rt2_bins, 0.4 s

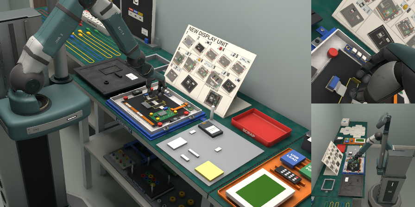R 71 549 47, -2 0 -100, 7 100 0, 23, tips 15 27 125, 21 65 125, 4 65 126. Base. Camera 1198 -354 900, -66 53 -53, 61 79 4

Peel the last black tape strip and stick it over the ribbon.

0 127 116 111 128 119 140 198 128 129 128 128 128 128 128 128 127 128 128 128
